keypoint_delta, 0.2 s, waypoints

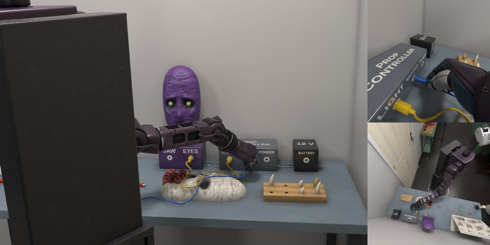R 177 545 1362, 9 84 53, 98 0 -18, 0, tips 10 37 105, 13 51 106, 5 37 62, -8 34 55, -18 33 49. Base. Camera 1390, -1 28 96, 100 5 0

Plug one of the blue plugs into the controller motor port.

R499499512500500500500500500t506529486i506469485m500500497r500500498l501500498 B500500500
